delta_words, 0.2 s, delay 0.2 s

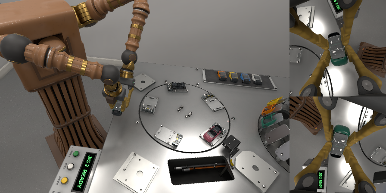R -100 624 567, 5 98 18, 96 1 -28, 35. L -91 636 598, -18 79 -59, -96 0 29, 41. Camera 726, 2 70 71, 100 -3 0

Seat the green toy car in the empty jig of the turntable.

R up 1 near 1 tipaway 0 open 19 L down 1 away 1 tipaway 0 close 22
